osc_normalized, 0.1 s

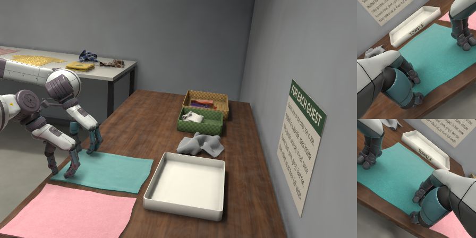R 735 -93 826, 0 0 -100, 100 5 0, 24, tips 21 36 153, 30 80 154, 6 80 155. L 739 92 826, -1 0 -100, -100 9 1, 24, tips 21 -36 153, 30 -80 154, 5 -80 154. Base. Camera 1212 -1054 1402, -9 94 -33, 99 13 9

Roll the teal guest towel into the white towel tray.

[0.000, 0.000, 0.000, 0.000, 0.000, 0.000, 0.60, 0.000, 0.000, 0.000, 0.000, 0.000, 0.000, 0.000, 0.000, 0.000, -0.001, 0.002, -0.004, 0.000, 0.000, 0.000, 0.60, 0.000, 0.000, 0.000, 0.000, 0.000, 0.000, 0.000, 0.000, 0.000, 0.000, 0.000, 0.000]
